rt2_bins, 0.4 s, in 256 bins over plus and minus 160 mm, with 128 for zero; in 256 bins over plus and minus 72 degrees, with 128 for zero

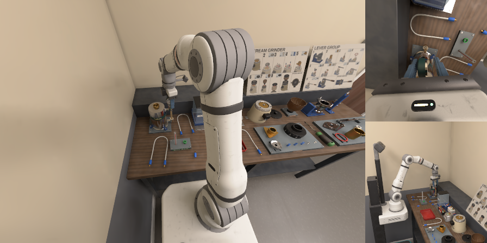R 562 142 193, 2 1 -100, -96 -29 -3, 44. Camera 2 140 657, 66 -8 -75, -12 -99 0

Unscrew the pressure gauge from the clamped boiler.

0 128 128 129 128 128 128 255
